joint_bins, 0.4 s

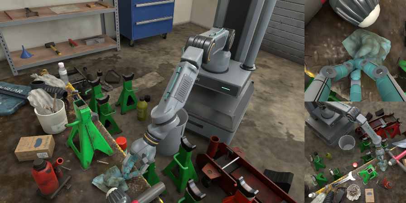R joints -4 73 54 -51 26 127, 865 -11 308, 59 -23 -78, -11 -97 20, 0, tips 0 -6 148, 7 2 149, -8 6 149. Torso joints 21. Camera 1205 296 980, -68 -43 -60, -56 83 4

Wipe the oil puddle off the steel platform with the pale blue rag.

128 117 148 135 124 126 3 128 128 128 128 128 128 128 128 128 128
